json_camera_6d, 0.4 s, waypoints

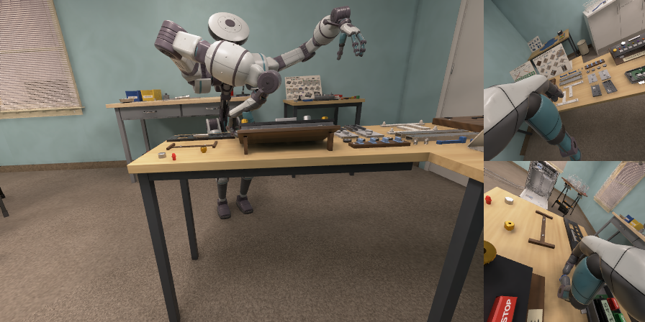R -8 -100 923, 0 94 33, -90 -14 41, 0, tips 24 43 133, 27 68 136, 9 55 84. L 584 -582 1194, 5 95 31, -31 -28 91, 119, tips 22 14 152, 30 -130 154, 6 -130 154. Base. Camera 969, -5 -95 -31
{"right": {"position": [-0.008, -0.100, 0.923], "rotation": [-0.437, 0.301, -0.847, -0.899, -0.143, 0.413], "gripper": 0.000, "thumb": [0.024, 0.043, 0.133], "index": [0.027, 0.068, 0.136], "middle": [0.009, 0.055, 0.084]}, "left": {"position": [0.584, -0.582, 1.194], "rotation": [-0.951, 0.139, -0.276, -0.305, -0.281, 0.910], "gripper": 0.119, "thumb": [0.022, 0.014, 0.152], "index": [0.030, -0.130, 0.154], "middle": [0.006, -0.130, 0.154]}, "base": [0.000, 0.000, 0.000]}

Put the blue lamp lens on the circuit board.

{"right": {"position": [-0.007, -0.121, 0.918], "rotation": [-0.438, 0.301, -0.847, -0.899, -0.144, 0.413], "gripper": 0.000, "thumb": [0.025, 0.051, 0.130], "index": [0.028, 0.061, 0.133], "middle": [0.009, 0.055, 0.079]}, "left": {"position": [0.584, -0.583, 1.193], "rotation": [-0.951, 0.139, -0.276, -0.305, -0.281, 0.910], "gripper": 0.119, "thumb": [0.022, 0.014, 0.152], "index": [0.030, -0.130, 0.154], "middle": [0.006, -0.130, 0.154]}, "base": [0.000, 0.000, 0.000]}
